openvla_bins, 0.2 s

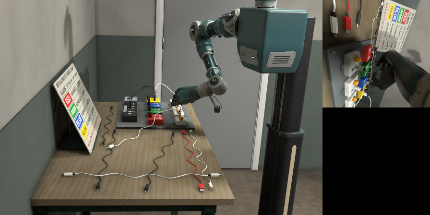R 75 -14 1797, -45 28 85, -86 13 -50, 11, tips 18 29 107, 18 66 108, 7 44 74, -10 41 66, -22 39 58. Base. Camera 591, 3 -96 -29

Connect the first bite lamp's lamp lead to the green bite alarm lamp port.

98 115 123 110 144 124 21 128 130 127 128 126 127 128 128 128 128 128 128 128 128 128 128 128 128
